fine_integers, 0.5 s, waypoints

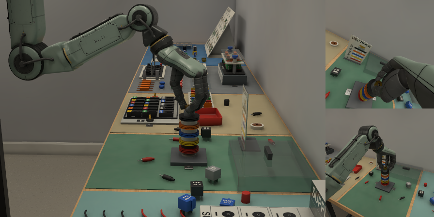R 497 -108 158, 0 0 -100, 91 -42 0, 13, tips 25 40 148, 29 74 150, 4 70 150, -16 67 146. Camera 321 -1326 515, 8 95 -29, 100 -9 0
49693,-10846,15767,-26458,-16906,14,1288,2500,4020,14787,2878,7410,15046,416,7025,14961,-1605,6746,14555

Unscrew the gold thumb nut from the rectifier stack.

49800,-10820,15870,-19690,-24420,-40,0,1900,6520,13787,2682,5487,14341,558,6383,14646,-1606,6739,14557
